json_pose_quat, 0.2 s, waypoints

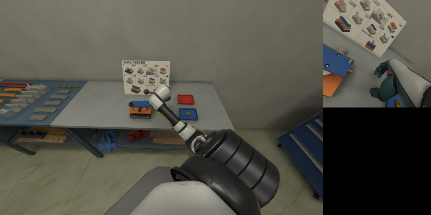R 458 -447 110, 1 0 -100, 62 -78 1, 38, tips 15 20 124, 24 73 125, 6 73 125, -10 40 64, -22 40 57. Base. Head -43 47. Camera 49 -61 675, 50 -46 -73, -68 -74 0
{"arm": {"position": [0.458, -0.447, 0.110], "rotation": [0.001, 0.944, 0.329, 0.005], "gripper": 0.038, "thumb": [0.015, 0.020, 0.124], "index": [0.024, 0.073, 0.125], "middle": [0.006, 0.073, 0.125], "ring": [-0.010, 0.040, 0.064], "little": [-0.022, 0.040, 0.057]}, "base": [0.000, 0.000, 0.000], "head": [-0.744, 0.820]}

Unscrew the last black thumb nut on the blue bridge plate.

{"arm": {"position": [0.539, -0.358, 0.130], "rotation": [-0.002, 0.973, 0.231, 0.001], "thumb": [0.015, 0.021, 0.124], "index": [0.024, 0.074, 0.125], "ring": [-0.010, 0.040, 0.066], "little": [-0.021, 0.039, 0.060]}, "base": [-0.001, 0.000, 0.000], "head": [-0.739, 0.818]}
